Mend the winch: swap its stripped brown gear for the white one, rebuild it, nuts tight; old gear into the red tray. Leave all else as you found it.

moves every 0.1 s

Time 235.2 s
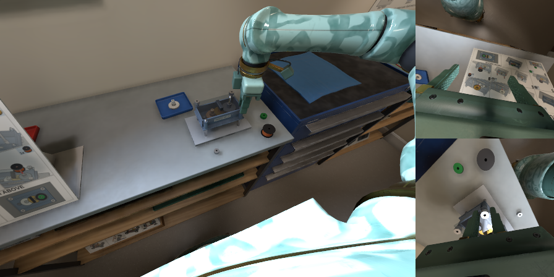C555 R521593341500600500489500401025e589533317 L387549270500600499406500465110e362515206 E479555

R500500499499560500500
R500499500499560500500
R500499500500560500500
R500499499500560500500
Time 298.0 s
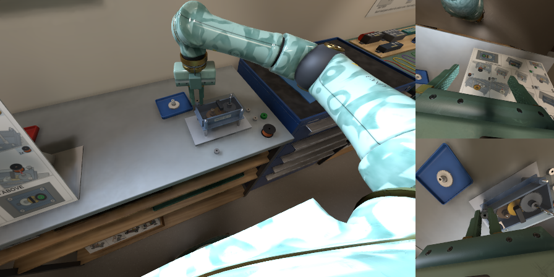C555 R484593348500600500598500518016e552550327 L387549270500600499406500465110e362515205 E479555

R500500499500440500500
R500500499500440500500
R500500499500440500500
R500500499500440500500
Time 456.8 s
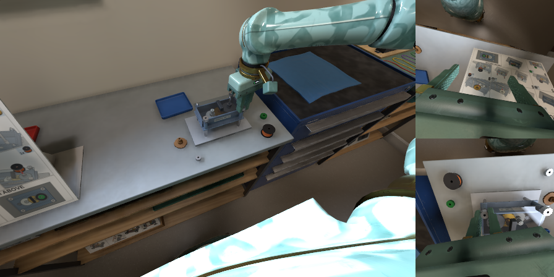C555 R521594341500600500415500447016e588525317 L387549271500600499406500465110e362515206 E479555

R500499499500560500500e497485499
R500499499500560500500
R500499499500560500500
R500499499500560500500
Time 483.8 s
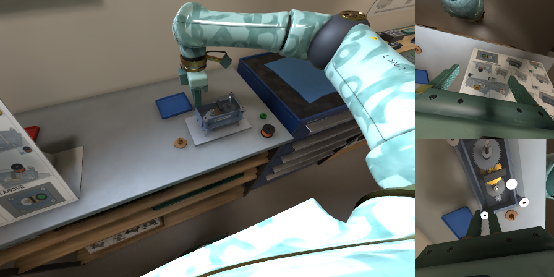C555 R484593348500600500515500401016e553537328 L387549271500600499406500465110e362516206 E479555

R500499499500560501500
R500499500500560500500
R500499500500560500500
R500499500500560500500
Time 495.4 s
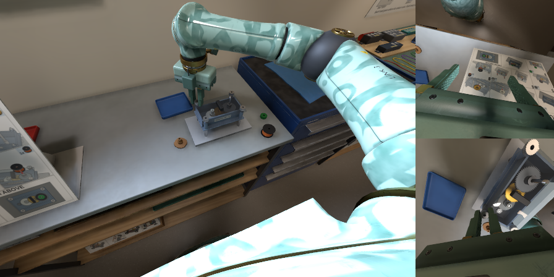C555 R484593348500600500586500449016e553544328 L387549270500600499406500465110e362515206 E479555

R500499499500560500500
R500499500500560500500
R500499500500560500500
R500499500500560500500
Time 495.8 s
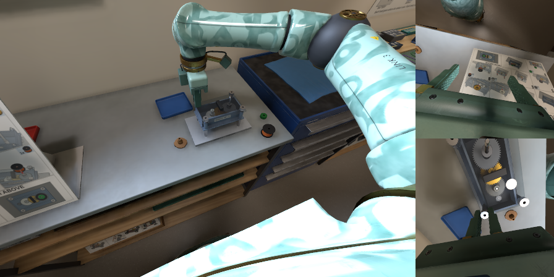C555 R484594348500600500515500401016e553537328 L387549271500600499406500465110e362515206 E479555

R500499500500560500500
R500499500500560500500
R500499500501560500500
R500499500501560500500
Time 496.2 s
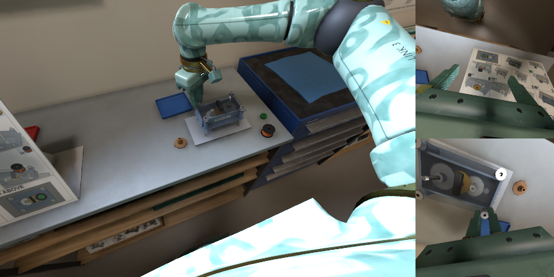C555 R484594347500600500432500426016e552530327 L387549270500600499406500465110e362515206 E479555

R500499500500561500500
R500499500500560500500
R500499500500560501500
R500499500501560500500
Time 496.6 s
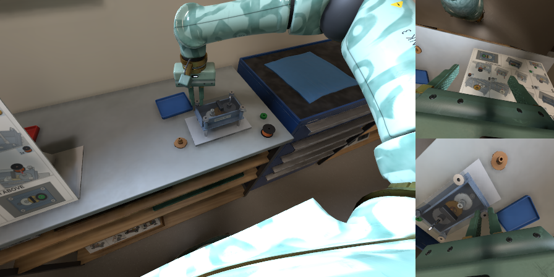C555 R484594347500600500400500507016e551524326 L387549270500600499406500465110e362515206 E479555

R500499500500560500500
R500499500500560500500
R500499500501556500500
R500499500501535500500
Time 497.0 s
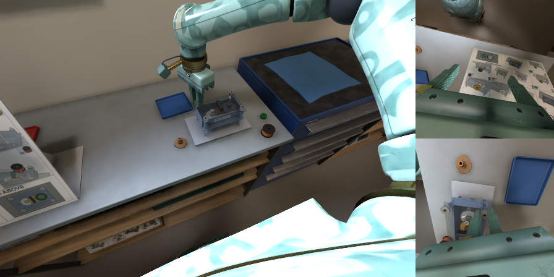C555 R484594347500600500437500578016e549517325 L387549270500600499406500465110e362515206 E479555

R500499500500513500500
hold
hold
R500499500500475500510
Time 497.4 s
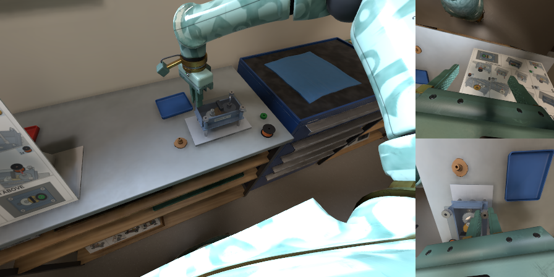C555 R484594347500600499441501581016e548516324 L387549270500600499406500465110e362515206 E479555

R500499500500450500509e506511503
R501500500500440500500
R501500499500439500500
R500500499500440500500
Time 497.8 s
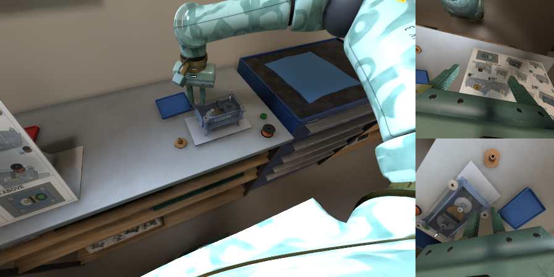C555 R484593347500600500400500502025e551522326 L387549270500600499406500465110e362515206 E479555

R500500499500440500500
R501500500500440500500
R501500500500440500500
R500500500500440500500
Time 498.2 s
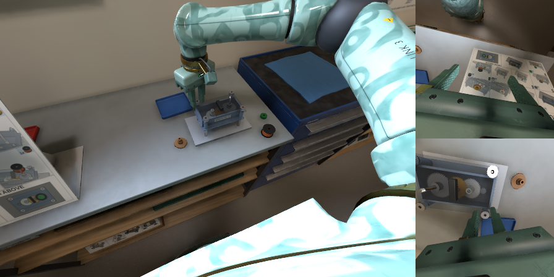C555 R484594348500600500427500431025e553529327 L387549270500600499406500465110e362515206 E479555

R500500499500440500500
R500499499501440500500
R500499500501440500500
R500500500500440499500
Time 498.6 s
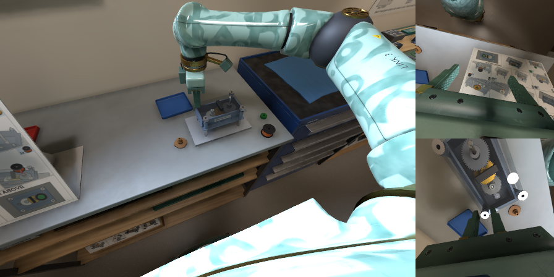C555 R484593348500600500508500400025e554536328 L387549270500600499406500465110e362515206 E479555

R500500499500440499500
R500500499500440500500
R501500499500440500500
R501500500500440500500
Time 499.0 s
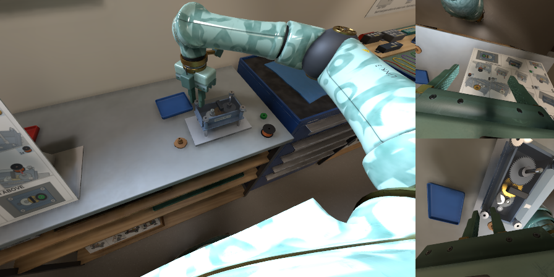C555 R484593348500600500588500453025e553543328 L387549270500600499406500465110e362515206 E479555

R500499500500440500500
R499499499500441500500
R500500499501441500500
R501500500501440500500
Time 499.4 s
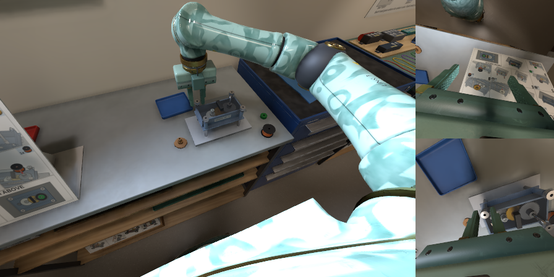C555 R484593348500600501592500538025e552549327 L387549270500600499406500465110e362515206 E479555

R501500500500444500500
R500500499500465500500
R499500499500487500500
hold
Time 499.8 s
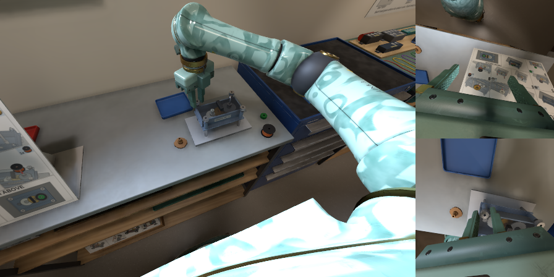C555 R484594348500600500568500574025e551553327 L387549270500600499406500465110e362515206 E479555

R500499500
R501499500500505500484
R501499500500525500500
R500499499500547500500
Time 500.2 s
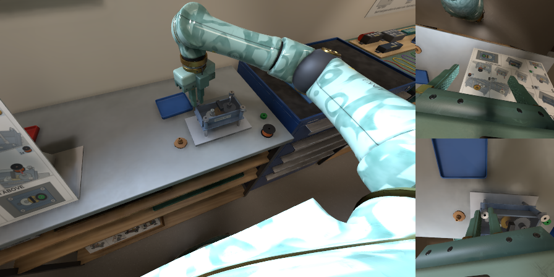C555 R484593348500600500584500555017e552552327 L387549270500600499406500465110e362515206 E479555

R500500499500558500500
R501500499500560500500
R501500499500560500500
R501500499500560500500
